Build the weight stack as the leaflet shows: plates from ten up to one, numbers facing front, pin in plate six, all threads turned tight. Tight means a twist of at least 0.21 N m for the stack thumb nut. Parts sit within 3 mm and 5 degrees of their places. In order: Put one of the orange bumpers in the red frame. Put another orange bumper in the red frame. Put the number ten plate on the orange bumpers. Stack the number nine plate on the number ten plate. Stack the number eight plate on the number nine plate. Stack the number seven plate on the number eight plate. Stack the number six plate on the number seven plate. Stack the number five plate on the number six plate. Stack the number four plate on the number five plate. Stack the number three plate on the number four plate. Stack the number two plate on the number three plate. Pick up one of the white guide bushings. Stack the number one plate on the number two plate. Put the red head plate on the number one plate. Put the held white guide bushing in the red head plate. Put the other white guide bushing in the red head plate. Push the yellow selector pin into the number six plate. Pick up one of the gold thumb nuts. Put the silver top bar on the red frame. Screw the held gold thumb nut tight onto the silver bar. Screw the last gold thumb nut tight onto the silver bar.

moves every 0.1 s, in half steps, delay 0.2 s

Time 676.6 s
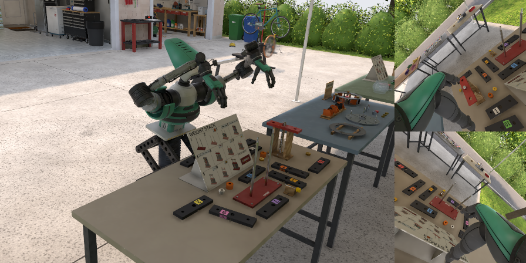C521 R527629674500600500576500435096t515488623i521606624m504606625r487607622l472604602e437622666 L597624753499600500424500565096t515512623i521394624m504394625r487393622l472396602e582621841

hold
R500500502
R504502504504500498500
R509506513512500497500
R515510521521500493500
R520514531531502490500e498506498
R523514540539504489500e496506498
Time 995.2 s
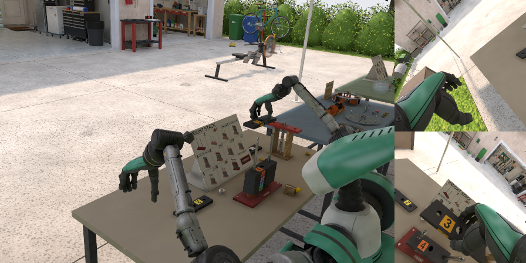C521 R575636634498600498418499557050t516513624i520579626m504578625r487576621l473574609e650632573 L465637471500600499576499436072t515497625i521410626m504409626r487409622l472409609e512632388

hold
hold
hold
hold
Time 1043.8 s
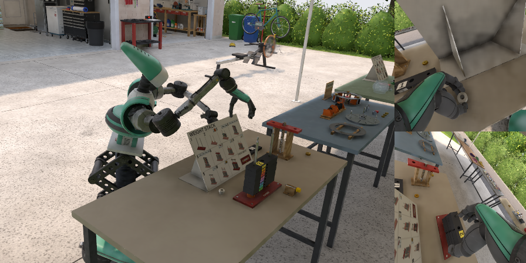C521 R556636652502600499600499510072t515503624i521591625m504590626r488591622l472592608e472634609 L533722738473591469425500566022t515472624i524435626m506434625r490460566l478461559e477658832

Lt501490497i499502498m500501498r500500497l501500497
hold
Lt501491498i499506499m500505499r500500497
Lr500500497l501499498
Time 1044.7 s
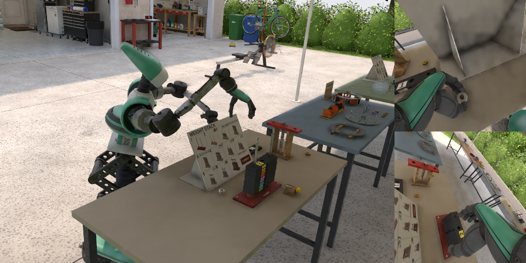C521 R556636652502600499600499510075t515502624i521592625m503591626r488592622l473592608e472634609 L533721738473591470425500566020t515471624i524436626m507434625r491460560l479460554e477658832

L508418533506488494500r499499498l500499498
L511406545506484494500
L510404551508484495500e466454526
L512406555510482495500r500499499l500499499e466452522
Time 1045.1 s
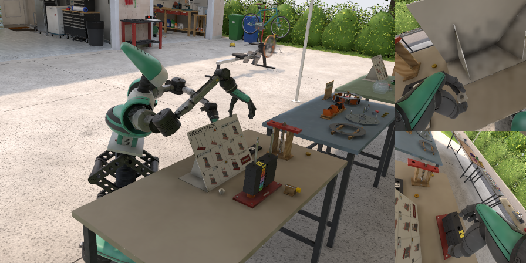C521 R556636652502600499600499510076t515501624i521592625m503592626r488593622l473591608e472634609 L535706744478593471420500560020t515471624i524436626m507434625r490459557l479459552e472651837

L514404557513480493500e467458520
L516400561513478493500e467458516
L515396565515478493500r500498499
L517388569515476493500
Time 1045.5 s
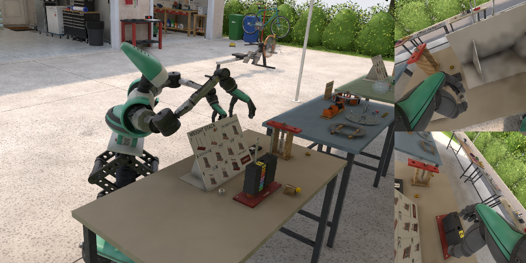C521 R556636652502600499600499510076t515501624i521592625m503592626r488593622l473591608e472634609 L538689754486596475413500550020t515471624i524436626m507434625r490459557l478458551e467644840

L517392569514476495500
L519388572514476495500
L519388570516476495500
L519388570518476495500e495454488
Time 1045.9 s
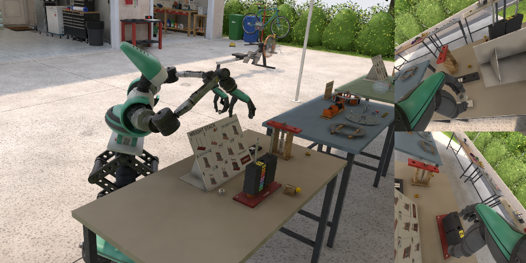C521 R556636652502600499600499510076t515501624i521592625m503592626r488593622l473591608e472634609 L542665770494598483406500533020t515471624i524436626m507434625r490457556l478458551e461636842

L519388568518476497500e499450482
L518396563516478497500e504452478
L514408555514480497500
L511432543510484499500
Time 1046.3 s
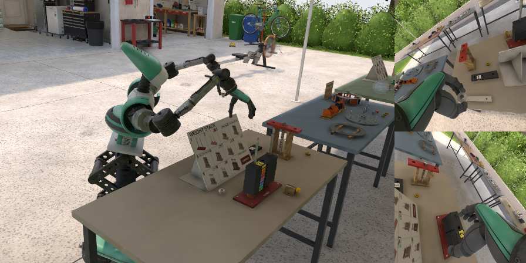C521 R556636652501600499600499510076t515501624i521592625m503592626r488593622l473591608e472634609 L546645783498600493402500518020t515471624i524436626m507434625r490457556l478458551e460629840

L508454529508490501500
L505476514504496500500
hold
hold
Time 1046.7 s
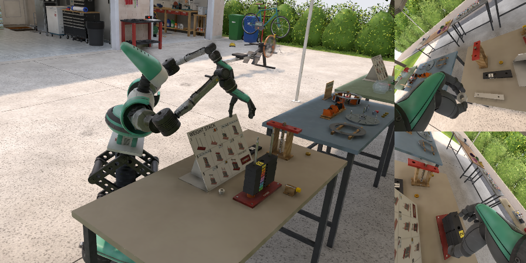C521 R556636652502600499600499510076t515501624i521592625m503592626r488593622l473591608e472634609 L548632791499600500400499509020t515471624i524436626m507434625r490457556l478458551e462622836

hold
B500502498
B501509492
B502520482
B503532472
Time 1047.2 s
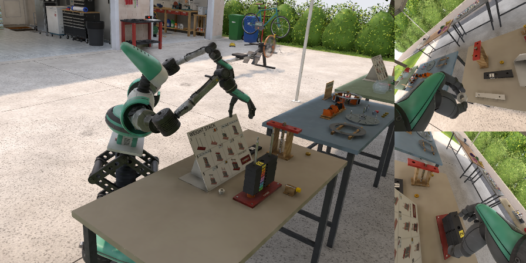C521 R555636651502600499600499509076t515501624i521592625m503592626r488593622l473591608e471634610 L549632791500600500400500509020t515471624i524436626m507434625r490457556l478458551e462622837

B504542463
B506551455
B508558448
B509563444
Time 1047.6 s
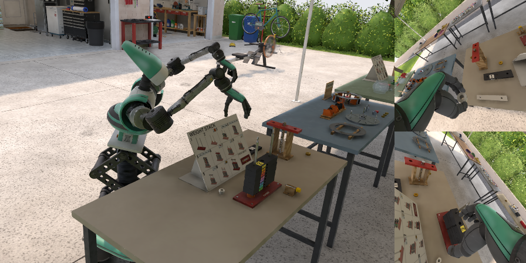C521 R549636653502600499600498501076t515501624i521592625m503592626r488593622l473591608e464634617 L554632793500600500402500517020t515471624i524436626m507434625r490457556l478458551e470622844

B509566441
B509568439
B509568438
B509566440
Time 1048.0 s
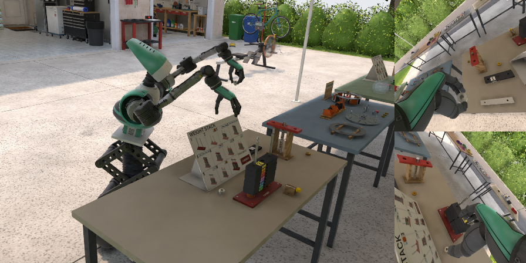C521 R538636659501600499599499485076t515501624i521592625m503592626r488593622l473591608e449634635 L566632796499600500406500533020t515471624i524436626m507434625r490457556l478458551e489622859

B508563444
B507557449
B506550455
B505541463
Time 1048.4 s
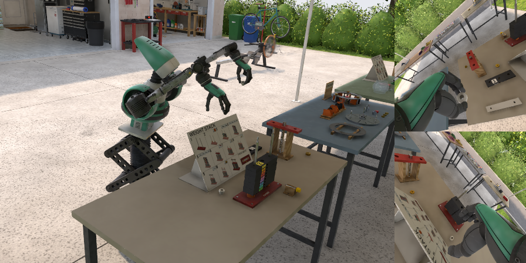C521 R527636667501600498594498467076t515501624i521592625m503592626r488593622l473591608e433634663 L579632797499600500413500550020t515471624i524436626m507434625r490457556l478458551e518622873

B503531472
B502520482
B501509491
hold
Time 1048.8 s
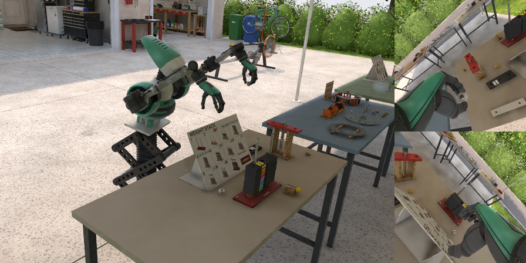C521 R523636671501600498591499459076t515501624i521592625m503592626r488593622l473591608e429634673 L585632797499600500417500556020t515471624i524436626m507434625r490457556l478458551e530622877

hold
hold
hold
hold
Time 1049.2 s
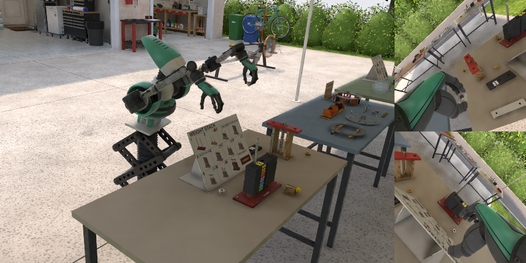C521 R521636670501600499591499459076t515501624i521592625m503592626r488593622l473591608e428634675 L585632795499600500418500557020t515471624i524436626m507434625r490457556l478458551e532622877

R513502511
R527508518500502500500
R550516534500504500500
R569522547500506500500
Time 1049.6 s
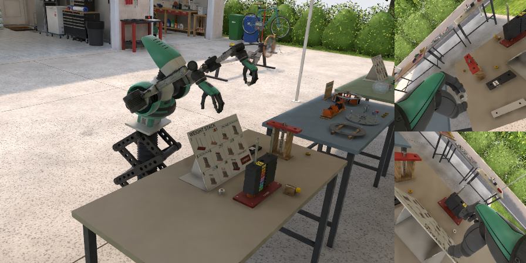C521 R524636673501600499591499458076t515501624i521592625m503592626r488593622l473591608e430634676 L585632796499600500418500557020t515471624i524436626m507434625r490457556l478458551e532622878

R588528562502508500500
R597530569502508498500e577482521
R599534575500508498500e580482528
R595532575500506498500e584484534 Lt500491498i500504499
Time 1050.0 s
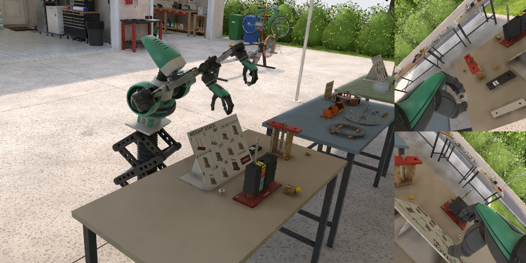C521 R538641682501600500589499454076t515501624i521592625m503592626r488593622l473591608e439632677 L585632796499600500418500557020t515471624i524436626m507434625r490457556l478458551e532622877

R593532581502506498500
R590534585502506498500
R586534588500506498500
R582536592500506498500e580498558
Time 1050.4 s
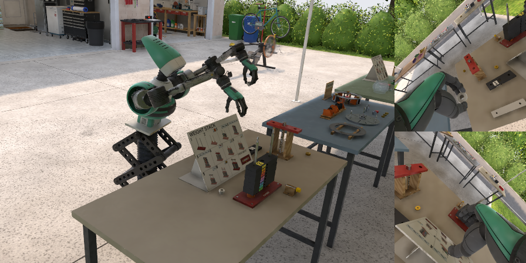C521 R560648700501600501587499450076t515501624i521593625m503592626r488593622l473591608e461629686 L585632796499600500418500557020t514471624i525436626m507434625r490457556l478458551e532622877

R575534596e574494563
R569536601500504498500
R563538605
R557546604502502498500
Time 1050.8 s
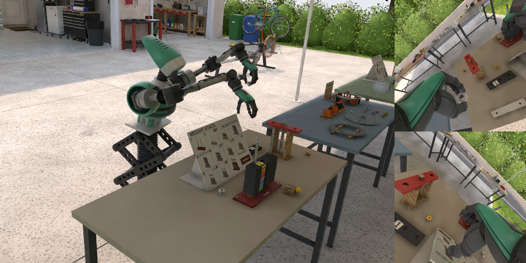C521 R576656719502600501585499447076t515501624i521593625m503592626r488593622l473591608e477628699 L585632796499600500418500557020t514471624i525436626m507434625r490457556l478458551e532622878

R549560596502502498500
R542576585e546526559
R533596567e535534545
R525610550e524544528
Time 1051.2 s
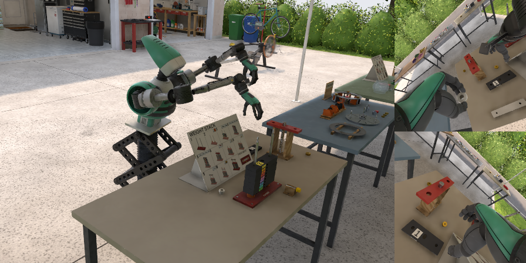C521 R587668739502600502584499446076t515501624i521593625m503592626r488593622l473591608e488633713 L585632796499600500418500557020t514471624i525436626m507434625r490457556l478458551e532622878

R514620531e519552513 Lt502490497i499504499m499505498
R507624517e512554505
R504614506e508550501
R502600502e504544500
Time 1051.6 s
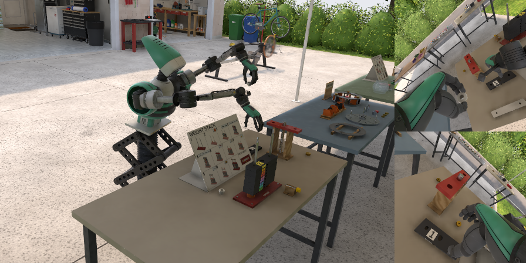C521 R590689746502600502584499446076t515501624i521593625m503592626r488593622l473591608e492640717 L585632796499600500418500557020t515470624i524436626m506434625r490457556l478458551e532622877

R500576500
R500548498
R498522500
R498508500
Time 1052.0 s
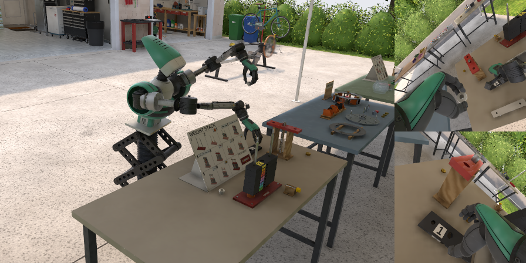C521 R591707747502600502584499446076t515501624i521593625m503592626r488593622l473591608e494649718 L585632796499600500418500557020t515470624i524436626m506435625r490457556l478458551e532622877

Lt500491498
hold
hold
hold
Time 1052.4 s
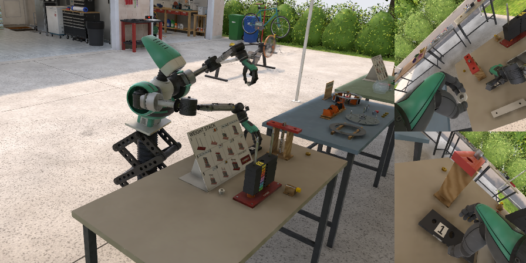C521 R591709747502600502584499446076t515501624i521593625m503592626r488593622l473591608e494651718 L585632796499600500418500557020t515470624i524436626m506435625r490457556l478458551e532622877

hold
hold
hold
R500498498
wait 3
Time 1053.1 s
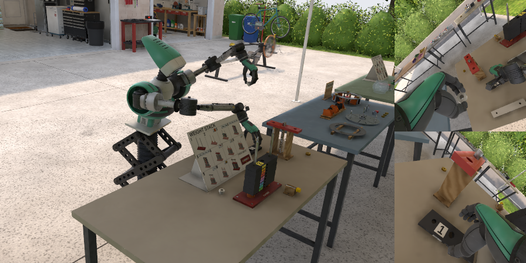C521 R591709746502600502584499446076t515501624i521593625m503592626r488593622l473591608e494651717 L585632796499600500418500557020t515470624i524436626m506435625r490457556l478458551e532622877

R496512500t500502500r500497500l499500500
R496526498502502500500t500509501i500496501m501498500
R494546496t500503500i500498500r500498500
R496556496t500506500i500497500r500499500
R496554498t500514500i500493500m500496500l500502499
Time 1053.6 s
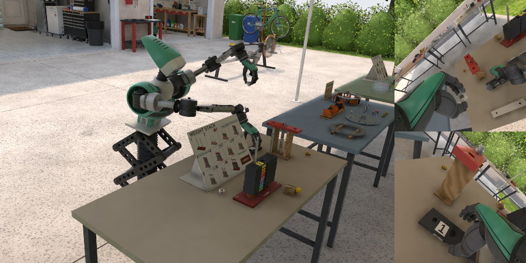C521 R590713746502600503584499445071t515505625i521591626m504591626r488590622l472589609e494652717 L585632796499600500418500557020t515470624i524436626m506435625r490457556l478458551e532622877

R498538500t500499500i500499500m500499500
R500518500t500495500
Rt500492499
R500500500
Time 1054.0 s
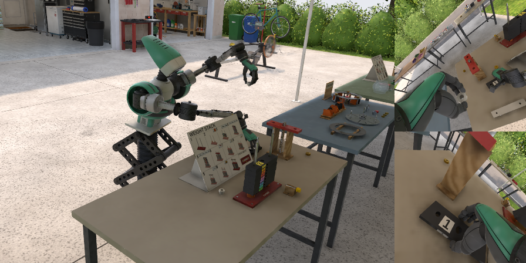C521 R590722746502600503583500445065t515508625i521588626m504589626r488590622l473588610e494657717 L585632796499600500418500557020t515470624i524436626m506435625r490457556l478458551e532622877

Rt500499500
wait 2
R498500500t500505500i500497500m500495500r500495500l499498500
R496502502500498500500l499498500 Lt499491498m500504499
Ri500497500m500495500r500495500l499499499
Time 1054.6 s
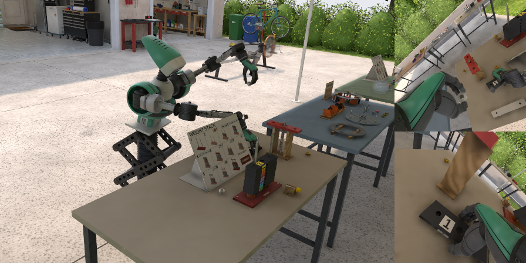C521 R590723746502600503584500445069t515505625i521589626m504589626r488590622l473588610e494658717 L585632796499600500418500557020t515470624i524436626m506435625r490457556l478458551e532622877

R498502500t500504500i500496500m500495500r500495500l499502499
Rt500504500m500495500r500495500l499503498e502494502
Rt500504500i500496500m500495500r500495500l499505498
Rt500504500i500496500m500495500r500495500l499508498
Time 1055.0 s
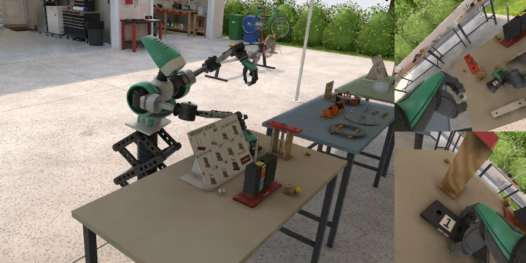C521 R589723746503600503584499446060t515509624i521585626m504584626r488584622l473582611e493658717 L585632796499600500418500557020t514470624i524436626m506434625r490457556l478458551e532622877

Rt500499500i500496500m500495500r500495500
Rt500499500i500501500m500495500r500495500
Rt500514498i500494499m500497499r500499500
Rt502530494i500487498m500494498r500497499l500499500
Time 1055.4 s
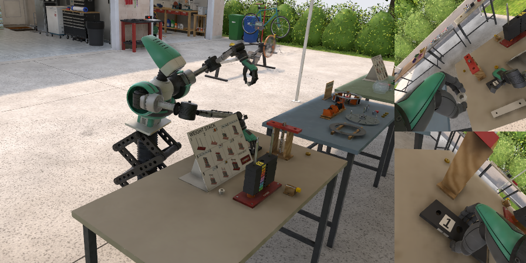C521 R590723746503600502584499446054t515512624i521582626m504580625r488578622l473588610e493657717 L585632796499600500418500557020t514470624i524436626m506434625r490457556l478458551e532622877

Rt503541489i499480497m500491498r500495499 Lt502491497m500505498
Rt503538490m500490498
Rt503539489i499478496m500487498l500498501
hold
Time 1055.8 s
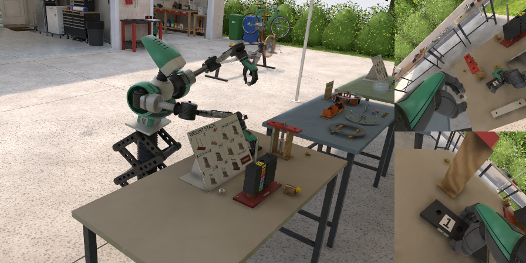C521 R589723746502600502584499446050t516515624i521581625m504580625r487578622l472588609e493657717 L585632796499600500418500557020t514470624i524436626m506434625r490457556l478458551e532622877

hold
Rl500501500
hold
hold
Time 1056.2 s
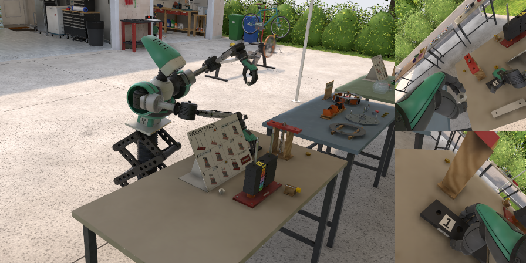C521 R589723746503600502584499446050t516515624i520580625m504579625r487578622l472587610e493657717 L585632796499600500418500557020t515470624i524436626m506434625r490457556l478458551e532622877

R500498502
R500496502500502500500
R500490502
R500484500
R500480500
R500474500t502539488
R498474500
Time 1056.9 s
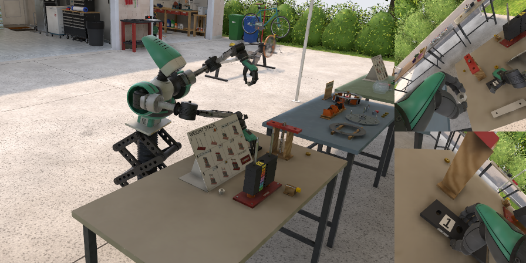C521 R589722746502600503584500445050t516515625i520581625m504579626r487578622l472588610e493656717 L586632796499600500418499557020t515470624i524436626m506434625r490457556l478458551e532622877

R498476500
R498476500
Li498505498
hold
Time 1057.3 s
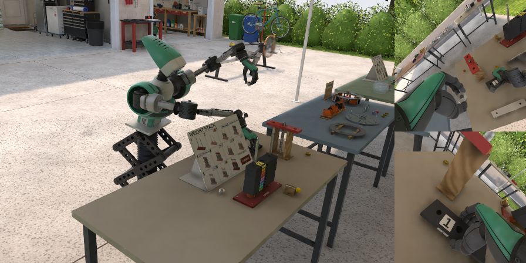C521 R589719746502600503584499445050t516515625i520581625m504579626r487577622l472588610e493655717 L586632796499600500418500557020t515470624i524436626m506434625r490457556l478458551e532622877

Rt500538488i500478496
hold
hold
hold
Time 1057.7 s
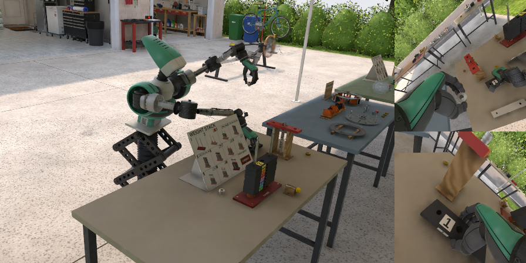C521 R590718746502600503584499445050t516515625i520581625m504579626r487578622l472588610e493655716 L586632796499600500418499557020t515470624i523436625m506435625r490457556l478458551e532622877

R498490502
hold
R496490502
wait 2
R498490500
R498488500 L498498504
